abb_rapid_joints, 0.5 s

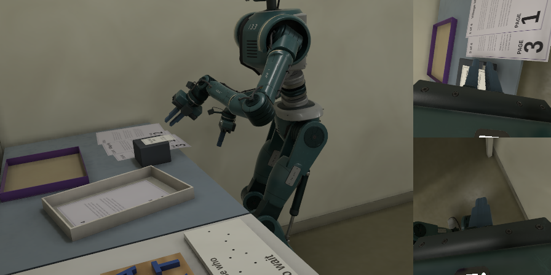R joints -41 8 1 124 4 -61 9, 238 -264 715, 38 -3 -92, -8 -100 -1, 0. L joints 40 44 -63 127 16 -66 -15, 469 89 944, 72 -32 -62, -68 -12 -72, 13. Torso joints 432. Base. Camera 542 1823 1385, -11 -95 -29, -99 14 -9
T_ROB_R: MoveAbsJ [-41.0,8.4,1.3,124.4,3.9,-61.0,9.3], vmax, fine, tool0;
T_ROB_R: g_MoveTo 0.0;
T_ROB_L: MoveAbsJ [39.6,43.9,-63.3,126.5,16.3,-65.6,-15.3], vmax, fine, tool0;
T_ROB_L: g_MoveTo 13.5;
Set_torso [432.5];
Set_base [0.0,0.0,0.0];

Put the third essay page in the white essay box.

T_ROB_R: MoveAbsJ [-41.0,8.3,1.2,124.4,3.7,-61.1,9.4], vmax, fine, tool0;
T_ROB_R: g_MoveTo 0.4;
T_ROB_L: MoveAbsJ [39.6,44.0,-63.3,126.5,16.3,-65.4,-15.3], vmax, fine, tool0;
Set_base [-31.6,-62.8,-5.2];
